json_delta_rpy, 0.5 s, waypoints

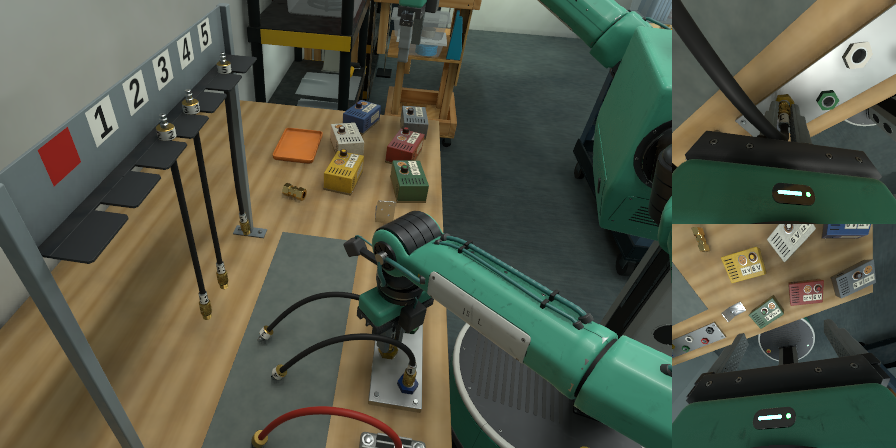R 571 -74 1115, 0 0 -100, 0 -100 0, 110. L 432 478 844, 0 1 -100, -58 -82 0, 17. Camera 379 922 1450, 25 -72 -64, -93 -35 4

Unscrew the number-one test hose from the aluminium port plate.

{"right": {"position": {"x": 0.0, "y": 0.5, "z": -0.1}, "rotation": {"roll": 0.0, "pitch": -0.1, "yaw": 0.0}}, "left": {"position": {"x": 0.7, "y": 0.1, "z": -0.3}, "rotation": {"roll": -0.1, "pitch": -0.7, "yaw": 63.8}, "grip": 0.00}}
